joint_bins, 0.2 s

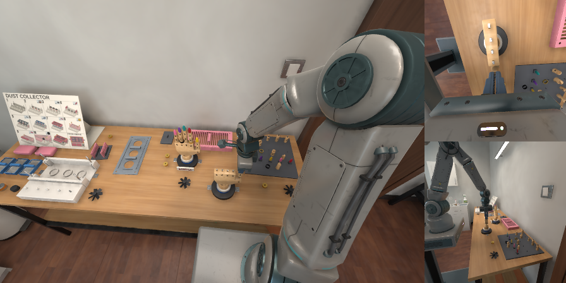R joints 12 16 28 135 -14 31 -64, 395 81 179, 1 1 -100, 100 1 1, 3. Torso joints 555. Base. Camera 1 159 784, 66 7 -75, 10 -99 0

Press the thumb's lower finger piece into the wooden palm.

128 128 128 129 127 127 128 1 128 128 128 128
